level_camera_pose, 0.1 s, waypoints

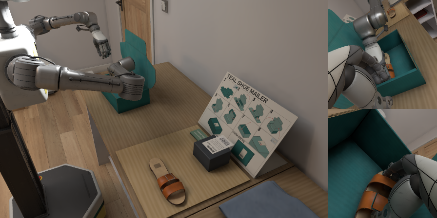R -235 823 1409, 18 98 11, -52 0 85, 57, tips 13 16 133, 25 95 136, 7 84 135, -10 92 131. L -383 661 1524, 6 100 -7, -66 9 74, 35, tips 14 -25 134, 25 -76 135, 6 -77 135, -11 -77 131. Base. Camera 857, 0 57 82, 100 0 0
R441706602518598511448500585057t500500500i500500500m500500500r500500500 L404665631506600493434509574035t500500500i500500500m500500500r500500500 B500500500

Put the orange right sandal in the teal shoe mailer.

R441706602517598510448500585057t500499500 L404665631506600493434509575035i500499500m500501500 B500501500
